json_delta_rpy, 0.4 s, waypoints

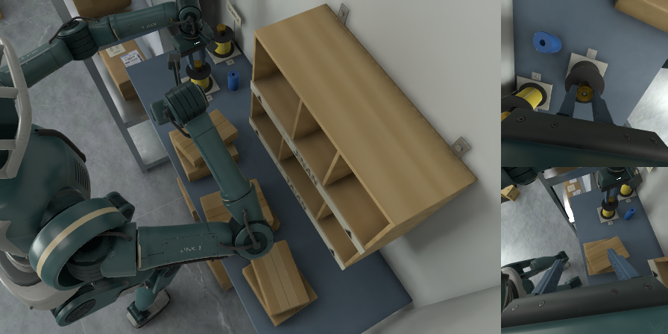R 381 -92 313, 19 54 -82, 94 -34 0, 82. L 614 114 112, 1 -1 -100, -97 25 -1, 27. Base. Camera 116 -558 1053, 34 29 -90, 69 -72 2

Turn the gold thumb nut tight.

{"right": {"position": {"x": -0.6, "y": -0.4, "z": -0.1}}, "left": {"position": {"x": -1.8, "y": -0.7, "z": 0.8}, "rotation": {"roll": 0.4, "pitch": 0.2, "yaw": -35.4}, "grip": 0.00}}
